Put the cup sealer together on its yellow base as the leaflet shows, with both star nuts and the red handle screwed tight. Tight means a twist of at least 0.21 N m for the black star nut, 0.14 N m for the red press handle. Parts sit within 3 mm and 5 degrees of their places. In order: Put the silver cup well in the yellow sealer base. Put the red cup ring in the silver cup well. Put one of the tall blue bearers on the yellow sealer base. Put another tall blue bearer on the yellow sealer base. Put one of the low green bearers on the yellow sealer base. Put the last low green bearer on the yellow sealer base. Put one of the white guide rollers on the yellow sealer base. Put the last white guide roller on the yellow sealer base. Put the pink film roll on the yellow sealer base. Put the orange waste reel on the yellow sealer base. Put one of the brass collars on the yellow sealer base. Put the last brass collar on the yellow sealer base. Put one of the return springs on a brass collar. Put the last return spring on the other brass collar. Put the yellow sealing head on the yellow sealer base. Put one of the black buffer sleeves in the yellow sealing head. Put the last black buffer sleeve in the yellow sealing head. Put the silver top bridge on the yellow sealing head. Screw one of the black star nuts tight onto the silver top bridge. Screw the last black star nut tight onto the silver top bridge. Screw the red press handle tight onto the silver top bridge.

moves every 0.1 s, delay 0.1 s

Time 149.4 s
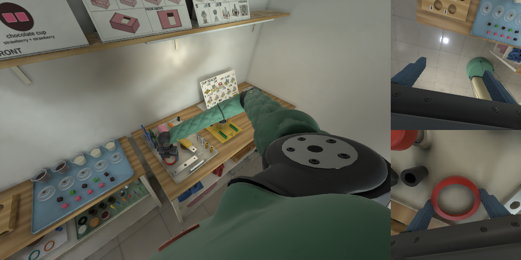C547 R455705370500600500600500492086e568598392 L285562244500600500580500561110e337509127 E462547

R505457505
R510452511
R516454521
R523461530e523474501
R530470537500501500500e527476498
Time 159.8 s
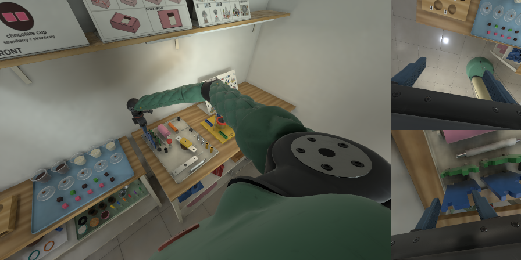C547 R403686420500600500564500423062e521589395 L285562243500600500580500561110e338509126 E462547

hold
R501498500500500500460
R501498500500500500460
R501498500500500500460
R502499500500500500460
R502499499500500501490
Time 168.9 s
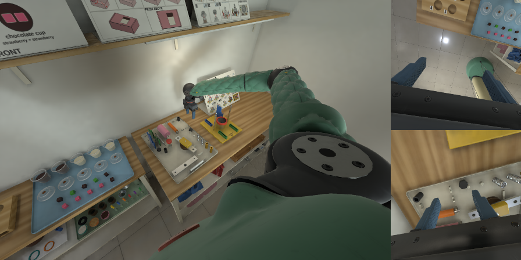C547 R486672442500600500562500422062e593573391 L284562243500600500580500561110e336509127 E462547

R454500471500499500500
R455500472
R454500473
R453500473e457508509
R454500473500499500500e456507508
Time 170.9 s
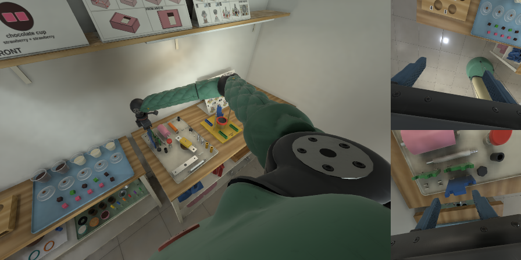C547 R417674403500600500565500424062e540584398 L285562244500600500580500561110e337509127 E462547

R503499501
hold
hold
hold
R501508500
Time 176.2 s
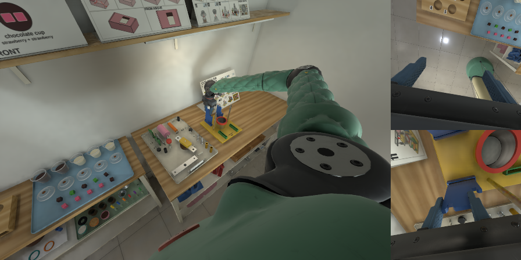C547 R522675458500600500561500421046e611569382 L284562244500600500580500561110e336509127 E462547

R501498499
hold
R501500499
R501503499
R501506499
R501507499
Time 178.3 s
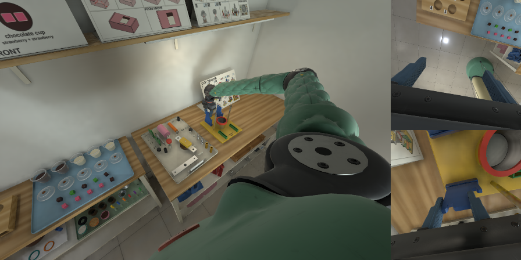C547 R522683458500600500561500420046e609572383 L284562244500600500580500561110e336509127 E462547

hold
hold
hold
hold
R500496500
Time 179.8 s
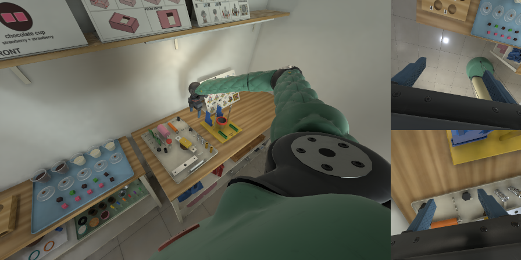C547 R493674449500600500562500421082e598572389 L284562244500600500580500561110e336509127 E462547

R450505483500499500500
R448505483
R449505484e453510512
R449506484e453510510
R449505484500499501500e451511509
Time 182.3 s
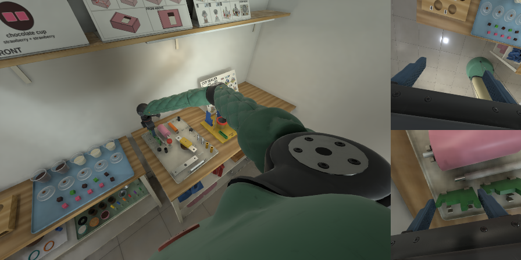C547 R413700424500600500564500423082e527595394 L285562243500600500580500561110e338509126 E462547

hold
hold
hold
R501499500500500501460
R501499500500500501460
R502498500500500500460
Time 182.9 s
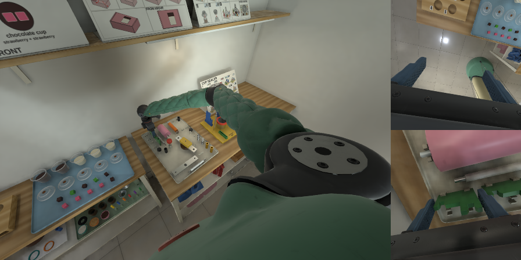C547 R413700424500600500564500423076e527595394 L285562243500600500580500561110e338509127 E462547

R502498500500499500490
R501498500500500500490
R501498500500500500490
R501496500
R501485499
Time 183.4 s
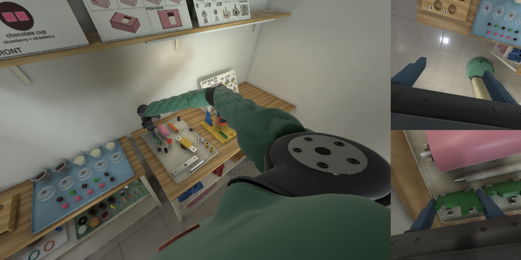C547 R413700424500600500565500424075e527595394 L285562243500600500580500561110e338509126 E462547

R502471500500501500500
R504457502500502500500
R508450504500505500500
R515449509500511500500
R523453514500517500500
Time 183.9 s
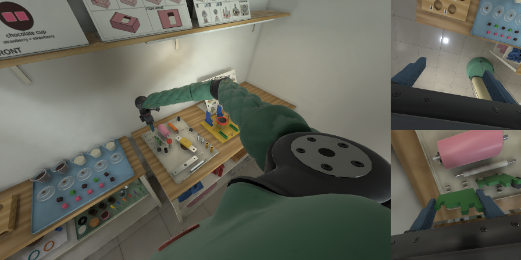C547 R416679426500600501558501418075e535585398 L285562243500600500580500561110e338509126 E462547

R532467520499524500500
R539480524499529500500
R544490524500531500500
R546493521500532500500
R549496516500531500500e530496499
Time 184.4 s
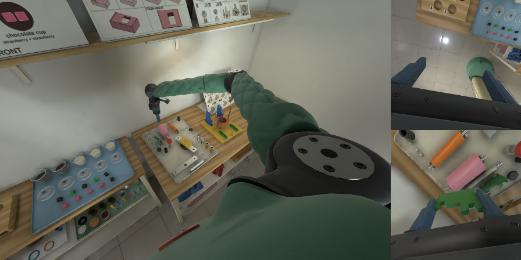C547 R433669436500600500516500401075e548580399 L285562243500600500580500560110e337509126 E462547

R551496513500531499500
R553495511500532499500
R553496509500531500500
R555496509500531500500
R555496508500531500500
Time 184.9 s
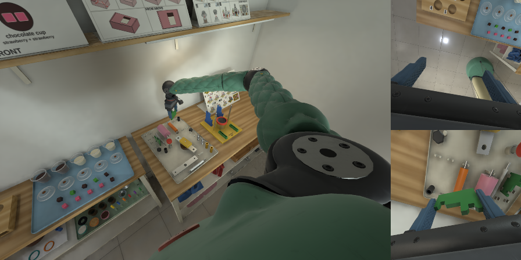C547 R459668443501600500459501409075e570578397 L285562243500600500580500561110e337509126 E462547

R555496507500531500500
R556496507500531500500
R557496506500531500500e535492489
R556496504499531500500
R557495504499531500500
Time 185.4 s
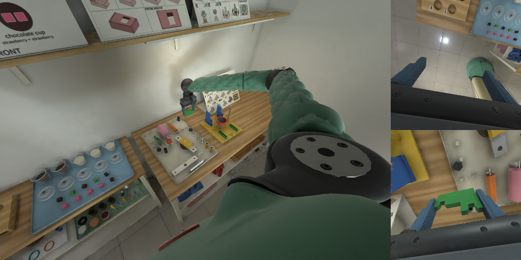C547 R488666446500600500416501446075e593574390 L284562243500600500580500560110e336509126 E462547

R555496503500530500500
R557496503500530500500
R557496502500530500500
R557496500500529500500
R557496499500529500500
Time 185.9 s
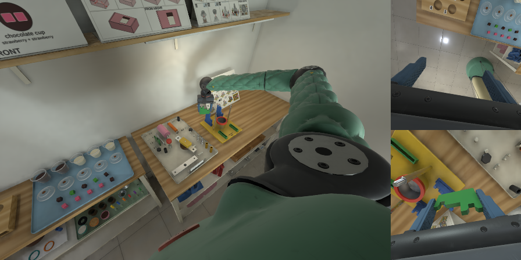C547 R517665448500600500400500498075e614569380 L284562244500600500580500561110e336509127 E462547

R557495498500529500500
R556496495500528500500
R556496493500526500500
R556496491500526499500
R554501489500524500500
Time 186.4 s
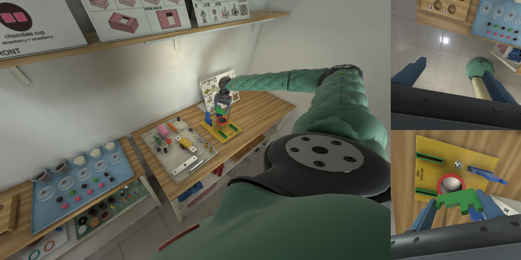C547 R549663446500600500414500551075e635561365 L284562244500600500580500561110e336509127 E462547

R553507488500523500500
R546519489499520500500
R540531490499517499500
R528542492500512500500
R519546495501508500500
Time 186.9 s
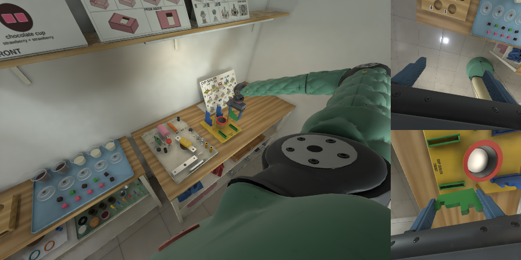C547 R570673441500600499435501576075e642558358 L284562244500600500580500561110e335508128 E462547

R509539497
R504528498500502500500
R501513499
hold
hold
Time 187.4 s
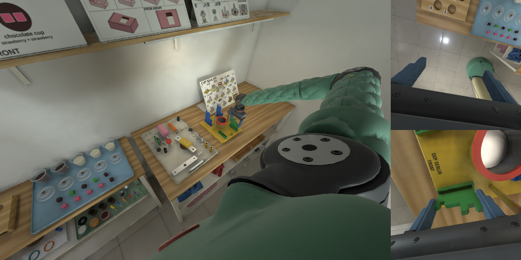C547 R574690440500600499440501580075e640562360 L284562244500600500580500561110e335508127 E462547

hold
hold
hold
R499498499
R498498498
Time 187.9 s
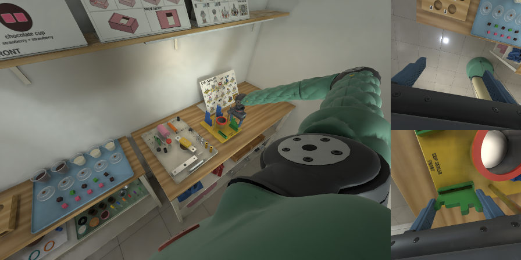C547 R574689441500600499440501580075e640562360 L284562244500600500580500561110e335508128 E462547

hold
hold
hold
R500501500
R501504500
R500507500
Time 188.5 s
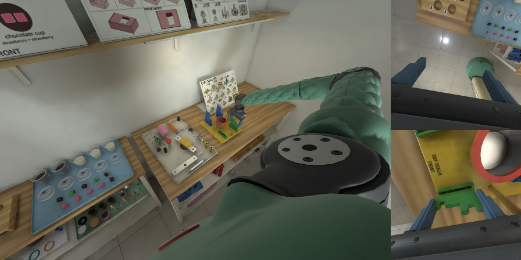C547 R574690441500600499440501580075e640562360 L284562244500600500580500561110e335508128 E462547

R500507499
R500504499
R501502499
hold
R501498500501500500500
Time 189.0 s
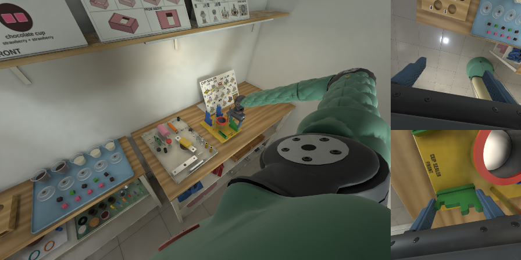C547 R574693441500600499440501580075e638564362 L284562244500600500580500561110e335508128 E462547

hold
hold
R500505500e493502507
R500511500
R500508500
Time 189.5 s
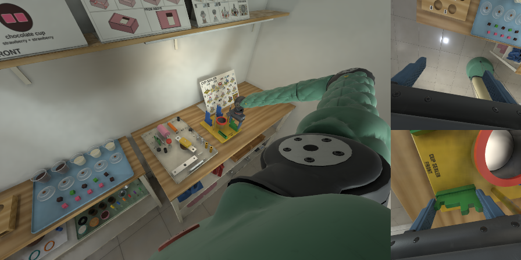C547 R574695441500600499440500580075e638564362 L284562244500600500580500561110e335508128 E462547

hold
hold
hold
R500499500500500500517
hold
hold
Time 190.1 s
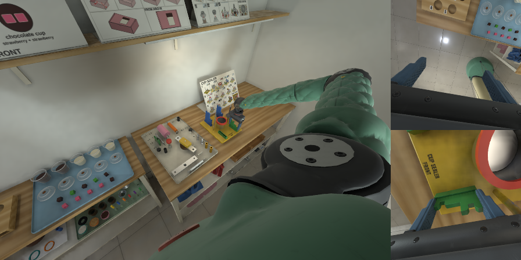C547 R574697441500600499440501580088e637564363 L284562244500600500580500561110e335508128 E462547

R500499499
R500496498
R500484498
R500471498
R500464498
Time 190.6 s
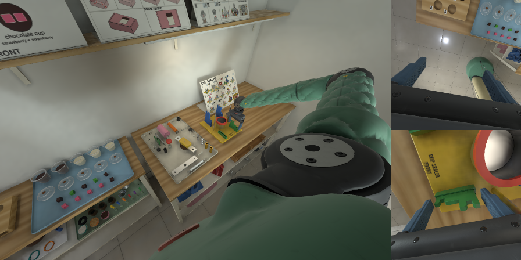C547 R574693440500600499440500580092e638564362 L284562244500600500580500561110e335508127 E462547

R498460499
R488457499
R477456498
R463466498
R452479497500499500500
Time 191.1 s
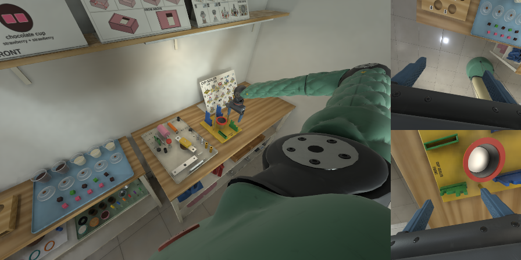C547 R567672440500600500440500580092e642558358 L284562244500600500580500561110e335508128 E462547

R444493496
R444500495
R442502492500499500500e468516528
R445502490e469513526
R445501490
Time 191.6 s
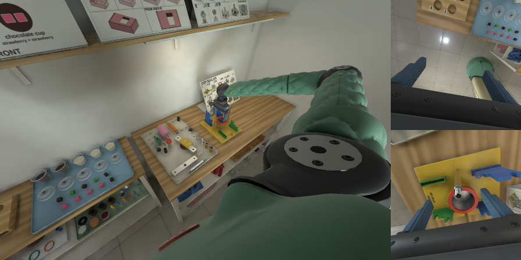C547 R535670437500600499439501579092e629564369 L284562244500600500580500561110e336508127 E462547

R445502489
R444502488500499500500
R444503487
R444503487
R445503487e459513522
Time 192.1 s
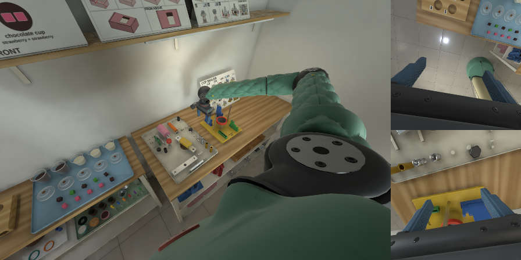C547 R505672432500600499438501578092e613572381 L284562244500600500580500561110e336508127 E462547

R445503487500499500500
R446502486
R445503485
R446502486501499501500
R446503485e451513516
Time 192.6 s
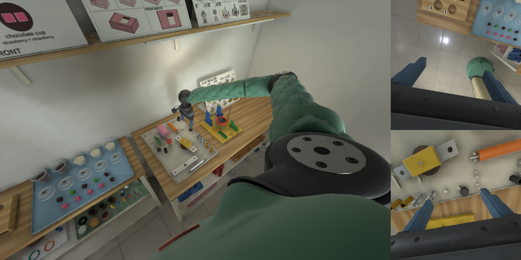C547 R479674425501600499437501578092e596578389 L284562244500600500580500561110e336509127 E462547

R447503484500499500500e448512515
R448502484e449513512
R447502483e447514510
R447503480e447514508
R448503478501499501500e447513506
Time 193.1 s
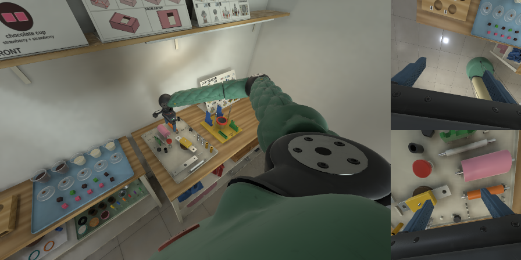C547 R448677415501600499436501577092e567585396 L284562243500600500580500561110e337509127 E462547

R451506478
R456510478
R470515484
R482517490500499500500
R494512496
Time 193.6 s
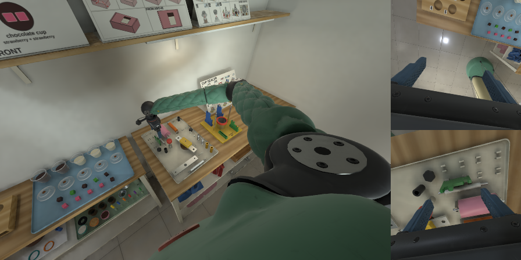C547 R428683407501600500435500576092e550591396 L285562244500600500580500561110e338509127 E462547

R499504498
hold
hold
hold
hold
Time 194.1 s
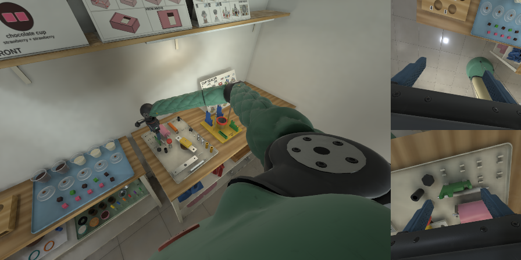C547 R427684406501600500435500576092e548592396 L285562243500600500580500561110e337509127 E462547

R502499500
R503499500
R503499500
hold
hold
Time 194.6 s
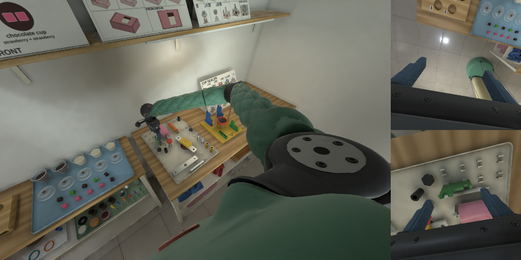C547 R428685406501600500435500576092e549592396 L285562244500600500580500561110e337509127 E462547

hold
R501511501
R500522501500501501500
R501528501
R501527500500500500500e486513496
R502523500
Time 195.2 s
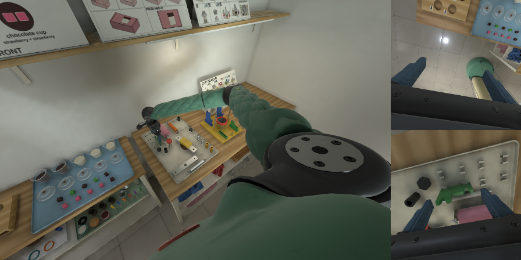C547 R427692407500600500436500577092e547596395 L285562244500600500580500561110e337509127 E462547

R501516500
R501508500
hold
hold
R502498499500500500460
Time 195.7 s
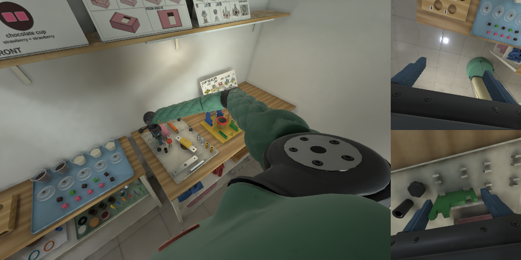C547 R427700407500600500435500576092e545599394 L285562243500600500580500561110e337509127 E462547

R502498500500500500460
R501499500500500500460
R501499500500500500460
R501499499500500500490
R501499499500500500490
R501499499500500500490
hold
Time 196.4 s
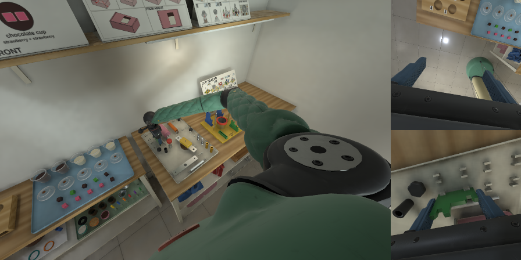C547 R427700407501600500435500576075e545599394 L285562244500600500580500561110e337509127 E462547

R501497500
R502485500
R502471500
R505458499500498500500
R511450498500495500500e510477507
R522452494499490500500e520476506
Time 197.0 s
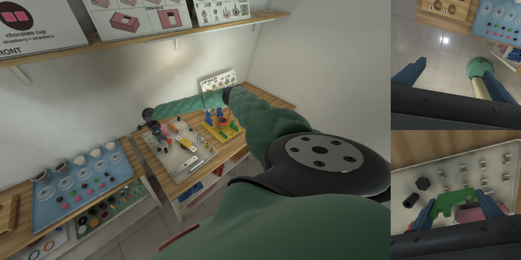C547 R428690406501600500435500576075e548594395 L285562243500600500580500561110e337509126 E462547

R532457491499484500500e528477504
R543473488500478500500e535482501
R551487487500474500500
R556497488499471500500
R555500491499470499500
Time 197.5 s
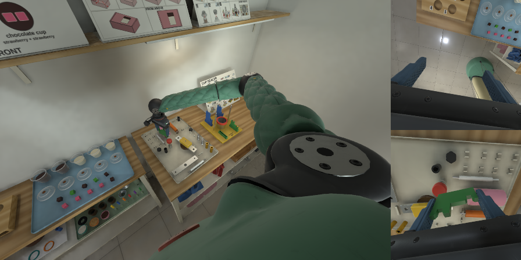C547 R448672401500600501411500546076e573581396 L285562244500600500580500561110e337509127 E462547

R554503493500468499500
R552504496500468500500
R552504499500468500500e537488489
R552504500500467500500
R549503502500467500500
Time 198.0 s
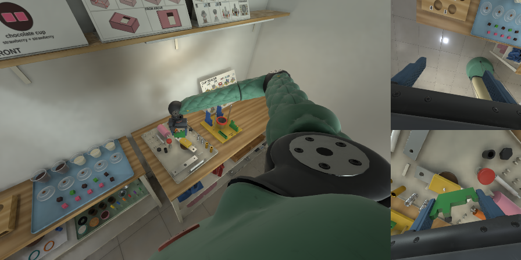C547 R473675399500600501400500495076e592577391 L284562244500600500580500561110e337509127 E462547

R549504503499467500500
R548503504499467500500
R548503505500467500500
R548504505500467500500
R546504505500467500500e526487485
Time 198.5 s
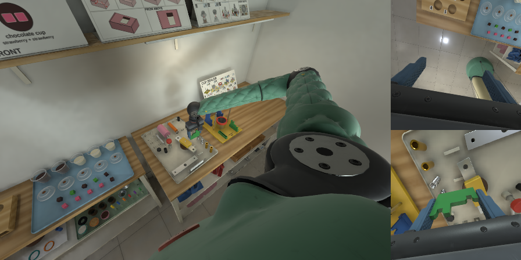C547 R500677401500600500425500434076e616570379 L284562244500600500580500561110e336509127 E462547

R545503507500467500500e526488484
R543502508500468500500e524490484
R543504509500468500500
R543504510500467500500
R541503511500467500500
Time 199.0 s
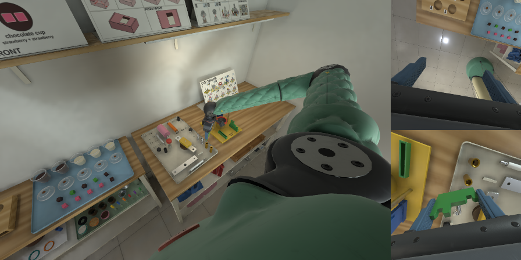C547 R521679405500600500469500405076e628564371 L284562244500600500580500561110e336508127 E462547

R539503514500467500500
R537503519500467500500
R533504522500467500500
R530507525501468500500
R526510524501470500500
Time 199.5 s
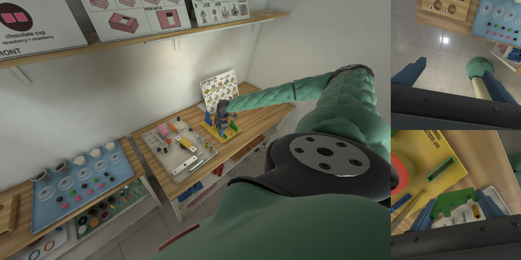C547 R541682413499600500529500404076e637561363 L284562244500600500580500561110e335508128 E462547

R520515519500477500500
R512517511500486500500
R505511504501494500500
hold
hold
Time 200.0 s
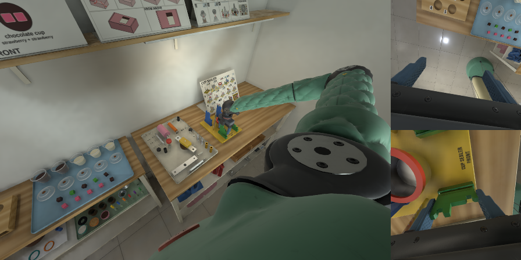C547 R549689422499600500560500420076e636562363 L284562244500600500580500561110e335508127 E462547

hold
hold
hold
hold
R499498499
hold
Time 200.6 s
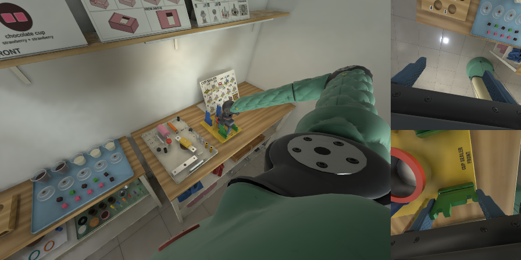C547 R549689422499600500560501420076e636562364 L284562244500600500580500561110e336508128 E462547

hold
hold
R501502498
R501505498
R500507498500499500500
R500507499
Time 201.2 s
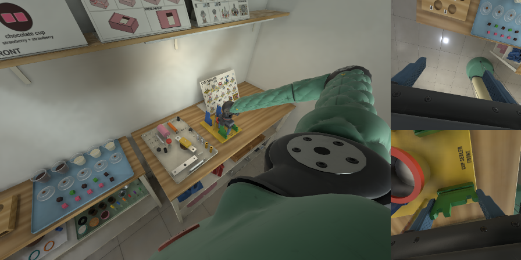C547 R549691421499600500560501420076e636563364 L284562244500600500580500561110e336508128 E462547

R500505499500500500500
hold
R501498499
hold
hold
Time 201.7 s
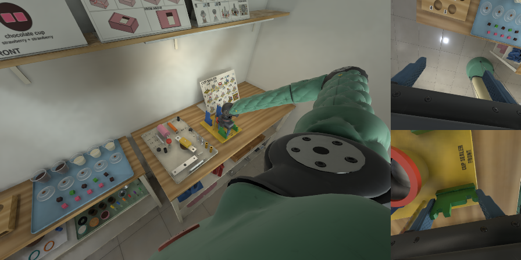C547 R549693421499600500561501421076e635563364 L284562244500600500580500561110e336508127 E462547

hold
R501506499
R501512499
R501510499
hold
